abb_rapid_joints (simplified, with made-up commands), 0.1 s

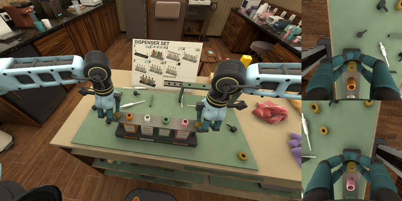R joints 125 45 -120 123 -74 79 66, 389 -167 151, 0 -9 -100, -100 -5 0, 0, tips 19 -8 127, 19 2 125, -19 18 130, -19 -18 131. L joints 112 57 -107 125 -81 90 66, 388 208 152, 0 9 -100, 100 1 0, 0, tips 19 9 127, 19 -3 125, -19 -18 130, -19 18 130. Torso joints 697. Base. Camera 133 11 545, 66 9 -75, 13 -99 0
T_ROB_R: MoveAbsJ [124.9,45.1,-119.9,122.7,-73.5,79.0,66.0], v10, fine, tool0;
T_ROB_R: g_MoveTo 0.0;
T_ROB_R: Set_thumb [18.6,-8.5,126.7];
T_ROB_R: Set_index [18.6,1.7,124.6];
T_ROB_R: Set_middle [-18.6,17.7,130.4];
T_ROB_R: Set_ring [-18.6,-17.6,130.6];
T_ROB_L: MoveAbsJ [112.4,57.3,-106.8,124.7,-81.2,89.7,65.7], v10, fine, tool0;
T_ROB_L: g_MoveTo 0.0;
T_ROB_L: Set_thumb [18.5,9.1,126.8];
T_ROB_L: Set_index [18.6,-2.5,125.0];
T_ROB_L: Set_middle [-18.6,-18.0,130.3];
T_ROB_L: Set_ring [-18.6,18.5,130.4];
Set_torso [696.6];
Set_base [0.0,0.0,0.0];

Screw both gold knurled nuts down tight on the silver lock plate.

T_ROB_R: MoveAbsJ [125.2,44.8,-120.2,122.5,-72.5,79.0,73.7], v20, fine, tool0;
T_ROB_R: Set_thumb [18.6,2.6,120.8];
T_ROB_R: Set_index [18.6,-14.4,114.5];
T_ROB_R: Set_middle [-18.6,-15.3,111.4];
T_ROB_R: Set_ring [-18.6,15.4,111.6];
T_ROB_L: MoveAbsJ [112.5,57.3,-106.7,124.8,-81.2,89.7,65.6], v10, fine, tool0;
T_ROB_L: Set_thumb [18.5,3.7,124.4];
T_ROB_L: Set_index [18.6,4.9,121.1];
T_ROB_L: Set_middle [-18.6,6.7,118.9];
T_ROB_L: Set_ring [-18.6,-6.4,118.9];
